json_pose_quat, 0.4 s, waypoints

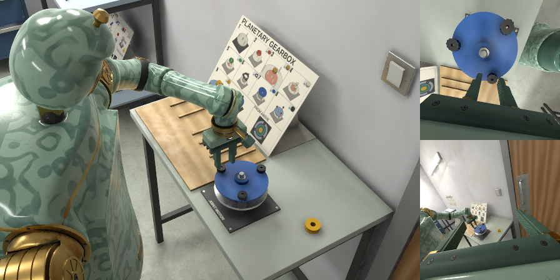R 414 -331 1318, 39 92 -7, 92 -39 -6, 110. L 363 309 935, 2 0 -100, -90 -43 -2, 35. Base. Camera 256 -589 1867, 5 73 -69, 100 -7 0
{"right": {"position": [0.414, -0.331, 1.318], "rotation": [0.393, -0.621, -0.386, -0.557], "gripper": 0.110}, "left": {"position": [0.363, 0.309, 0.935], "rotation": [0.007, -0.847, 0.531, -0.010], "gripper": 0.035}, "base": [0.000, 0.000, 0.000]}

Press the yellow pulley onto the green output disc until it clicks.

{"right": {"position": [0.414, -0.332, 1.318]}, "left": {"position": [0.438, 0.265, 0.942], "rotation": [0.030, -0.921, 0.381, -0.079], "gripper": 0.054}}
